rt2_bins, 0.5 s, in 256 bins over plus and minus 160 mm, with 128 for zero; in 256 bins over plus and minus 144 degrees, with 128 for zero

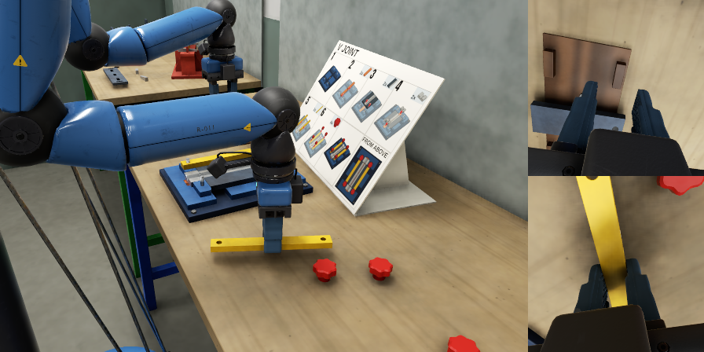R 302 -248 883, 0 0 -100, -54 -84 0, 22. L 492 215 961, 0 0 -100, -99 17 0, 37. Base. Camera -58 -713 1303, 53 72 -45, 81 -59 1

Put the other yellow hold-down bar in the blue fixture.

0 151 190 166 128 128 135 255 128 128 128 128 128 128 156 128 128 128
